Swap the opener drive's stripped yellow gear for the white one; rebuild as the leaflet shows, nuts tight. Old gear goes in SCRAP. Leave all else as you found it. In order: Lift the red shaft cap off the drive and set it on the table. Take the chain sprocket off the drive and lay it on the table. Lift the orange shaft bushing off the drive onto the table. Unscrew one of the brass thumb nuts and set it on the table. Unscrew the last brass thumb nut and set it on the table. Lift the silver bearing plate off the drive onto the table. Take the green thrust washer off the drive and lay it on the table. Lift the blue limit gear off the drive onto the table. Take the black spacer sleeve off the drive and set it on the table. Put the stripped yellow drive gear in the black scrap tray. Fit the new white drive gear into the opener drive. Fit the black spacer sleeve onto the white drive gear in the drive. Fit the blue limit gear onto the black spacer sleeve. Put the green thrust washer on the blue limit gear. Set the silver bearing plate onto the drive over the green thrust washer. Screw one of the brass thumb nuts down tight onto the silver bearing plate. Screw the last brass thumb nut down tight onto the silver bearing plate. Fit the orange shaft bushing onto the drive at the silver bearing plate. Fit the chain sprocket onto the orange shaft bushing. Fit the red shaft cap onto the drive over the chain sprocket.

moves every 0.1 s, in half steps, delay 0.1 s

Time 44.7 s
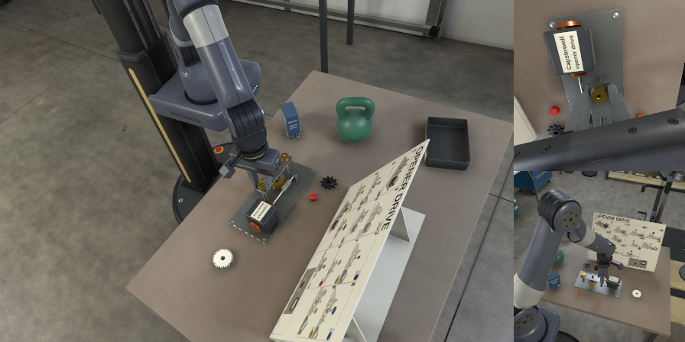C550 R469681394500600500415500553028e449556441

R500500502500614500500
R498498500500614500500
R498498500500612500500
R500498500498614500500
R500500502498614500500
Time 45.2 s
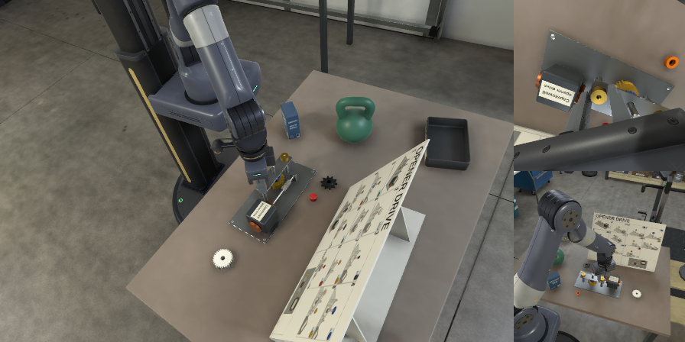C550 R469681394500600500503500600028e449556441

R500500502500612498500
R498500500500610498500
R500498500500612500500
R500498502500612500500
R500500502500614498500
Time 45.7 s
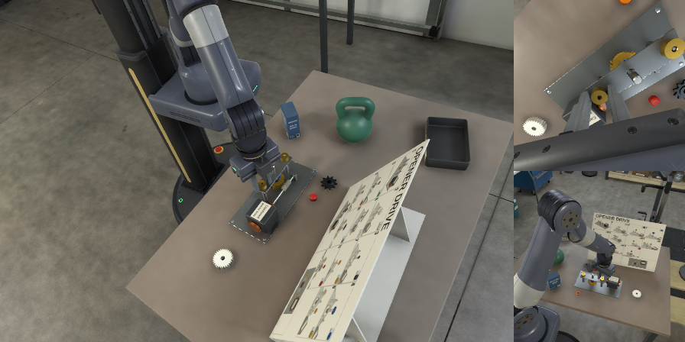C550 R469681394500600500588500548028e449556441

R498500500500612498500
R500500500500612500500
R500498500500612500500
R500498502500614500500
R498498500500612500500
